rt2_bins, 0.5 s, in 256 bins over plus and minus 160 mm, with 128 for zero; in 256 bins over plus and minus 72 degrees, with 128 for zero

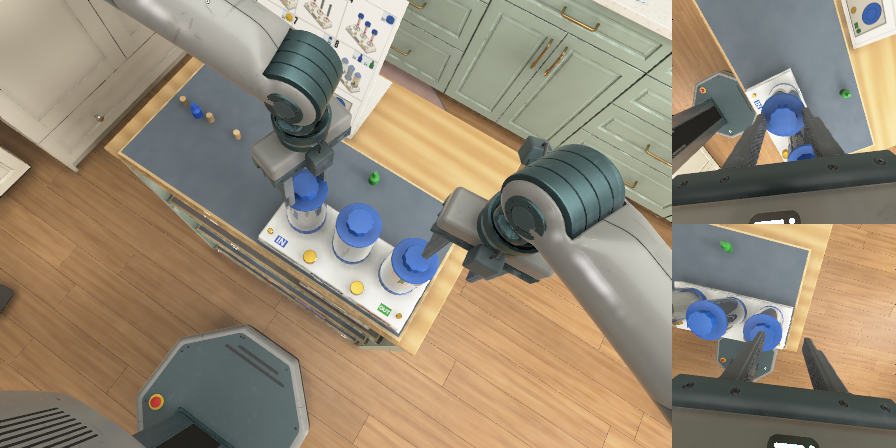R 560 -240 238, 0 1 -100, 8 -100 -1, 62. L 550 17 204, 0 0 -100, 96 -28 0, 58. Base. Camera 350 -139 785, 28 13 -95, 55 -83 5

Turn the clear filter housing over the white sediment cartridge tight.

0 128 128 128 128 128 128 132 128 128 128 128 127 123 190 128 128 128
